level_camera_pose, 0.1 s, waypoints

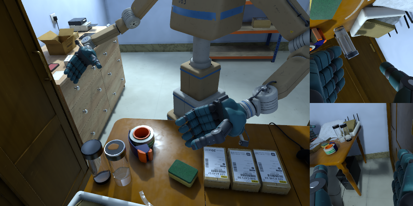R -451 537 1086, 10 26 -96, -96 29 -2, 156, tips 0 -96 181, 43 93 184, 14 93 184, -14 93 184, -43 93 184. L 84 481 460, -91 26 -31, 17 -45 -87, 88, tips 0 58 181, 43 -55 184, 14 -55 184, -14 -55 184, -43 -55 184. Camera 688, -4 59 80, 100 7 0
R387634522510526404404529498156t500500500i500500500m500500500r500500500l500500500 L521620365409526469517455413088t500500500i500500500m500500500r500500500l500500500

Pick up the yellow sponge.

R387634521510526404404529498156 L516620360419514443553476419089t500501500i500499500m500499500r500499500l500499500
